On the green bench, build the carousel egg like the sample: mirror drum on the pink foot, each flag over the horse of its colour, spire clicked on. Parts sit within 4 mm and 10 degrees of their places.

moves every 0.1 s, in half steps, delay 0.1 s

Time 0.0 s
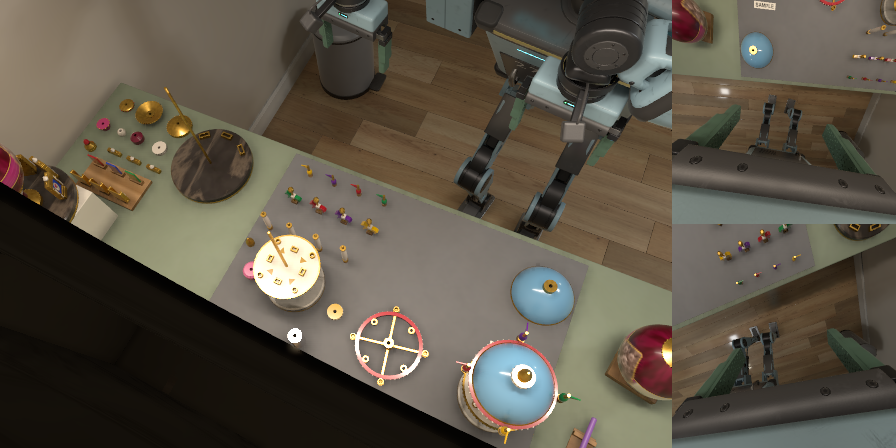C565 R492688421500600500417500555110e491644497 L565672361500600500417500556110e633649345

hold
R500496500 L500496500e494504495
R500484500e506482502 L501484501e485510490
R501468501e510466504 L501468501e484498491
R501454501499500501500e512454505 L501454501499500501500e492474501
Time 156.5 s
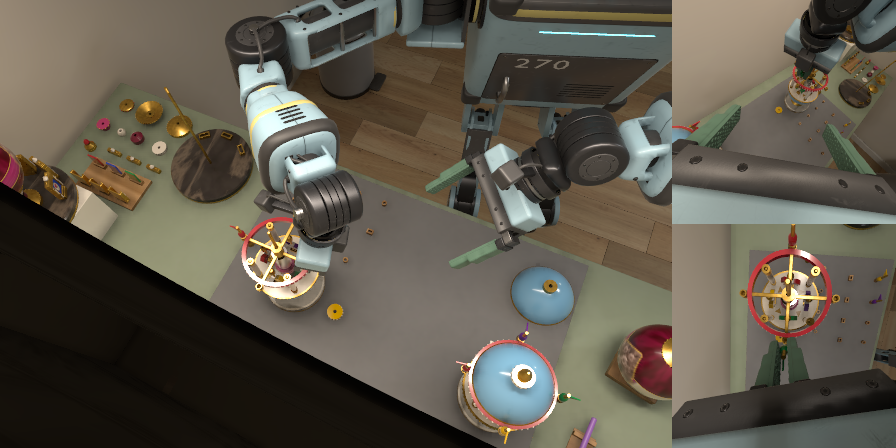C565 R471707330475597504515500599011e455661399 L522675330425564485480500598110e640647342

R500516500
hold
R500500500500500500500
R500500500
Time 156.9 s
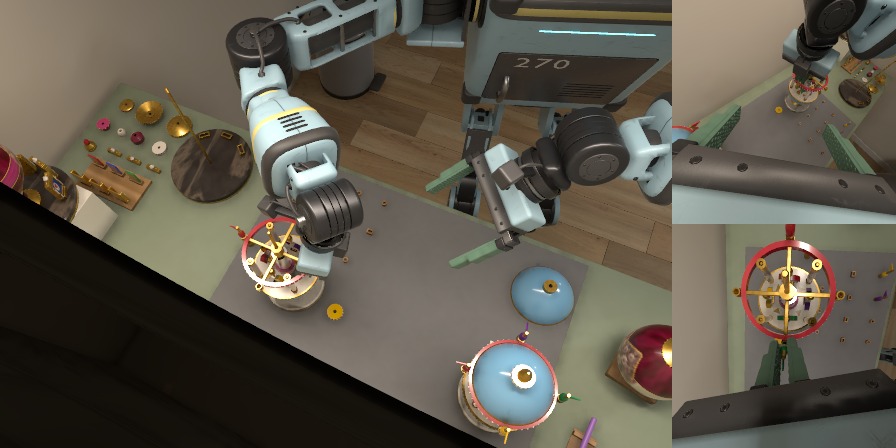C565 R471709330475597504515500599011e455661399 L522675330425564485480500598110e640647342

R500502500
R499504499501500501500
R499506499
R500508500
R500510500
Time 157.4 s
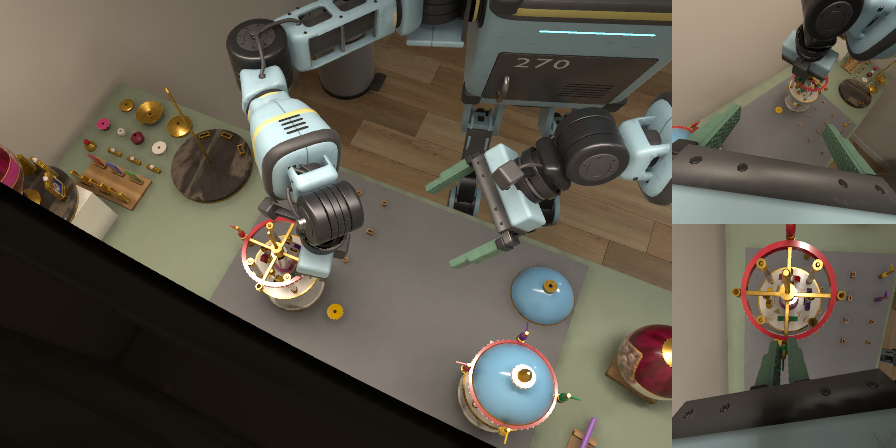C565 R471710330474597505515499599011e455661399 L522675330425564485480500598110e640647342

R500510500
R500508500
R500508500
R500510500
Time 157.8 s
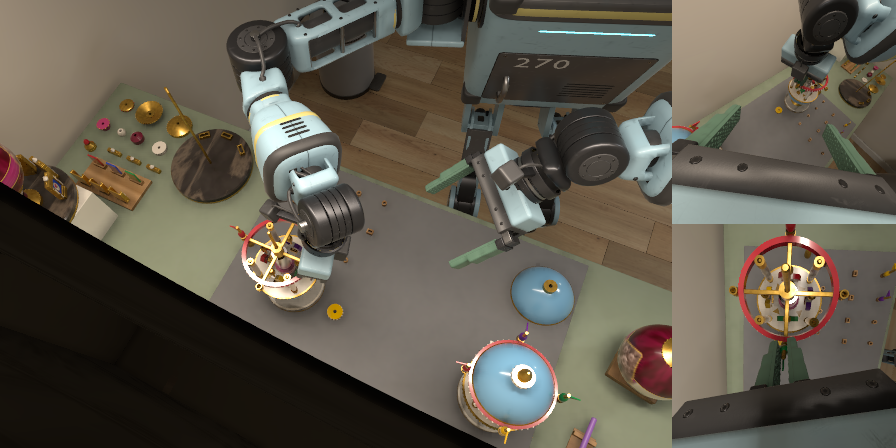C565 R471712330474597504515499599011e455662399 L522675330425564485480500598110e640647342

R499510501
R499508501
hold
hold
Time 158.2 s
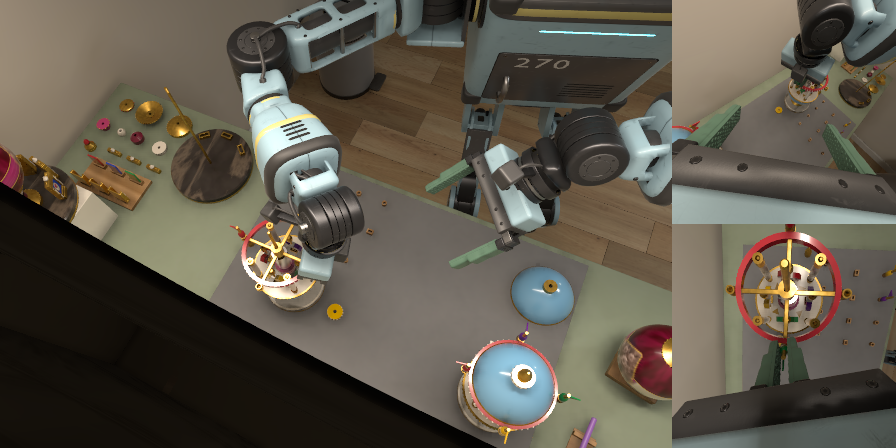C565 R471714330474597505515499599011e455663399 L522675330425564485480500598110e640647342

hold
R501500499500500500510
hold
R500500500
hold
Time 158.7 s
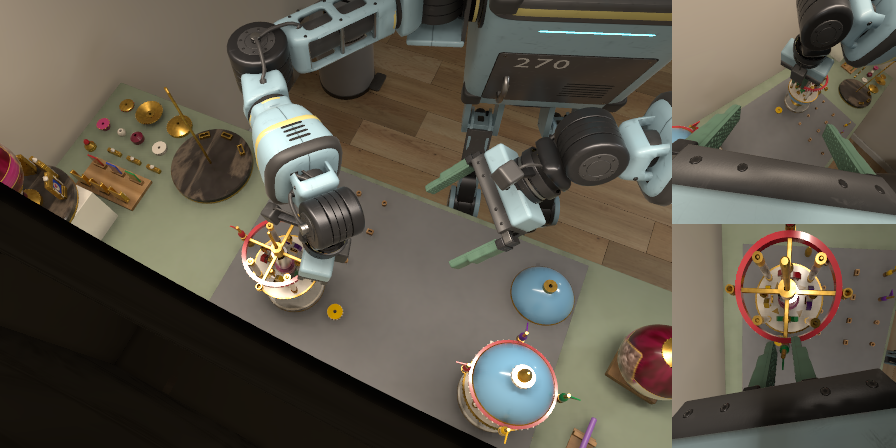C565 R471714330474597505515499599021e455663399 L522675330425564485480500598110e640647342

hold
hold
hold
hold
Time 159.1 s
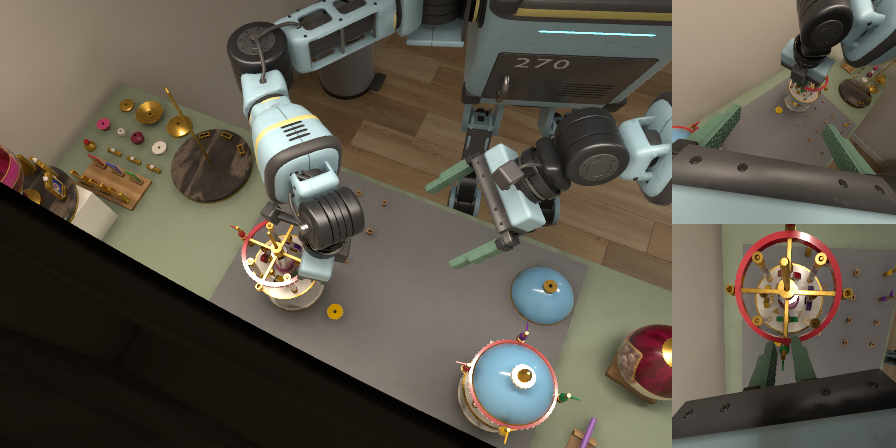C565 R471714330474597505515499599021e455663399 L522675330425564485480500598110e640647342

hold
hold
hold
hold
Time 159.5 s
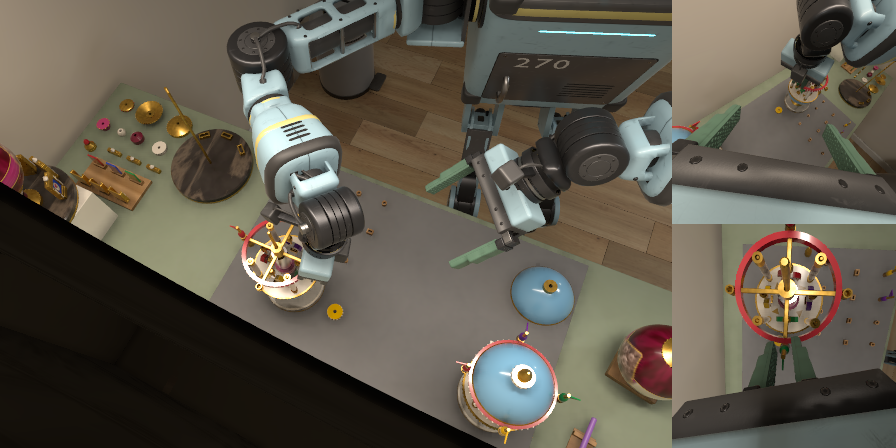C565 R471714330474597505515499599021e455663399 L522675330425564485480500598110e640647342

R503478500500500500507
R504454501
R505432515499500499500
R504424538
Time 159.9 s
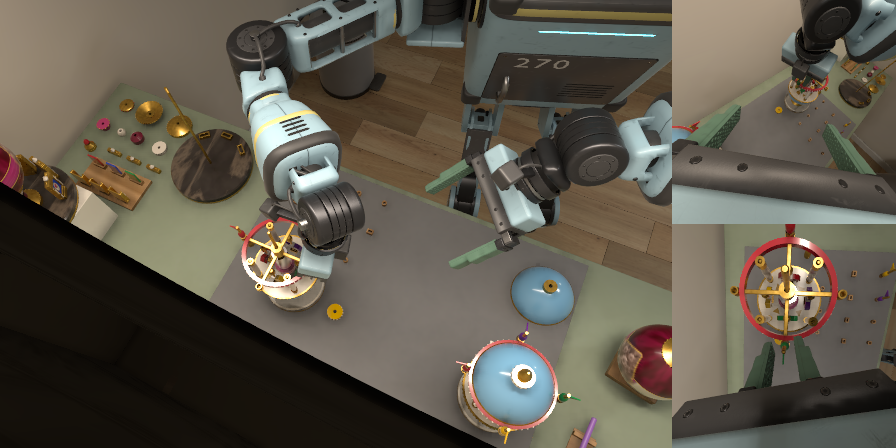C565 R471709330474597504515500599028e455662399 L522675330425564485480500598110e640647342

R496430574498500496500e474478560
R488448604499500492500e464488589
R483476621499502489500
R484500624499502489500
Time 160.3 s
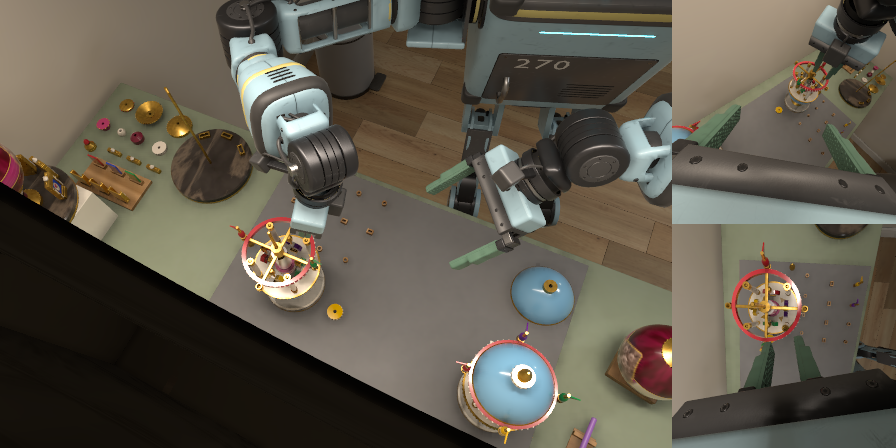C565 R471695345477597503515500599028e450658411 L522675330425564485480500598110e640647342

R483536619499502489500
R484566609499502489500
R486588597499502489500
R488598586499502489500
